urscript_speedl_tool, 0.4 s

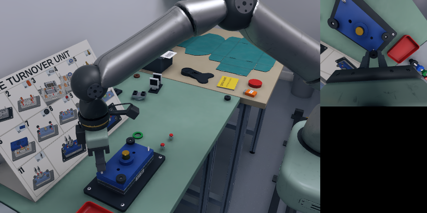R -142 517 540, 0 100 1, 24 1 -97, 22. Base. Camera 1467, 1 54 84, 100 -1 0

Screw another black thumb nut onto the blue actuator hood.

speedl(in_tool([0.000, 0.002, 0.003, 0.00, 0.00, 0.00]), a=5)
rq_move(255)
set_base([0.000, 0.000, 0.000])
